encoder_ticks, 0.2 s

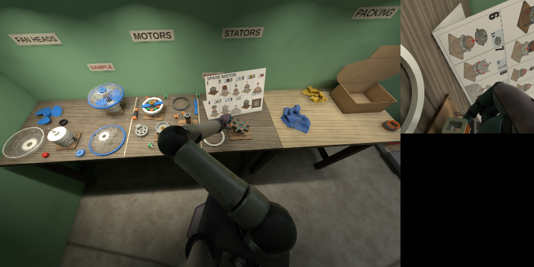R joints -70 81 -50 94 23 -2 5, 587 183 75, 25 -57 -79, 92 40 0, 11, tips 15 29 124, 15 64 125, 7 45 62, -10 42 56, -22 41 51. Torso joints 823. Base. Camera 7 179 873, 49 17 -85, 33 -94 0
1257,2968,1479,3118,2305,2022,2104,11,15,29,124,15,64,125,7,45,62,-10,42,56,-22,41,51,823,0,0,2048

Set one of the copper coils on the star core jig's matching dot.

1271,2962,1486,3124,2297,2010,2099,0,16,42,120,17,51,121,7,44,63,-11,42,57,-21,40,52,823,0,0,2048
